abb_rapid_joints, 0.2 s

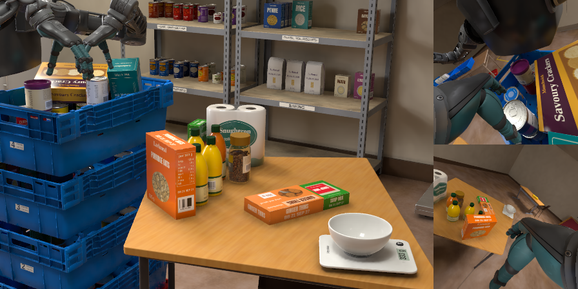R joints 40 72 -13 134 71 -96 46, 432 -307 394, 0 0 -100, 100 0 0, 96, tips 15 -12 123, 21 106 124, 4 106 125, -13 107 122. L joints 67 51 -56 131 118 -87 -48, 288 102 330, 0 0 -100, 62 79 0, 94, tips 15 8 124, 21 -98 127, 4 -102 125, -13 -103 122. Torso joints 352. Base. Camera 1291 -1777 717, -28 91 -30, 95 30 1
T_ROB_R: MoveAbsJ [40.4,71.7,-12.8,134.4,70.6,-96.3,45.9], vmax, fine, tool0;
T_ROB_R: g_MoveTo 96.0;
T_ROB_R: Set_thumb [14.9,-12.0,123.1];
T_ROB_R: Set_index [21.1,105.6,124.2];
T_ROB_R: Set_middle [3.9,106.3,125.3];
T_ROB_R: Set_ring [-12.5,106.7,121.6];
T_ROB_L: MoveAbsJ [67.0,51.0,-55.9,130.9,117.9,-87.0,-47.7], vmax, fine, tool0;
T_ROB_L: g_MoveTo 93.5;
T_ROB_L: Set_thumb [14.8,8.4,124.1];
T_ROB_L: Set_index [21.1,-97.7,126.6];
T_ROB_L: Set_middle [4.0,-102.5,125.5];
T_ROB_L: Set_ring [-12.7,-102.6,121.9];
Set_torso [351.6];
Set_base [0.0,0.0,0.0];

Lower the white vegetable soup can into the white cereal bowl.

T_ROB_L: MoveAbsJ [63.3,52.2,-57.8,131.4,114.0,-85.5,-50.9], vmax, fine, tool0;
T_ROB_L: g_MoveTo 94.0;
T_ROB_L: Set_thumb [14.8,8.4,124.2];
T_ROB_L: Set_index [21.3,-102.0,125.0];
T_ROB_L: Set_middle [4.0,-102.6,125.5];
Set_base [0.2,-0.1,0.0];
